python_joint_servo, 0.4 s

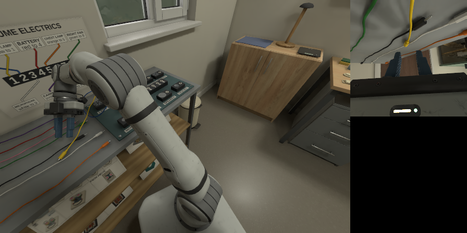R joints -30 32 78 38 101 50, 428 372 859, -69 30 -66, -39 -92 0, 30. Torso joints 212. Base. Camera -2 116 1245, 63 -29 -71, -42 -91 0
arm.servo_j([-0.529, 0.563, 1.364, 0.666, 1.765, 0.870])
arm.gripper.move(0.030)
torso.move(0.212)
base.move(0.000, 0.000, 0.000)

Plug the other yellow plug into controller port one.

arm.servo_j([-0.526, 0.582, 1.373, 0.678, 1.762, 0.866])
